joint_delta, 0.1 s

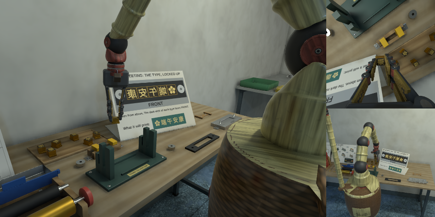R joints 12 31 28 83 1 38 31, 646 -127 925, 1 1 -100, 69 72 2, 23. Torso joints 292. Base. Camera 95 528 1229, 44 -85 -30, -88 -48 6

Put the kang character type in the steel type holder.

R559468514537495486307490 B500500500
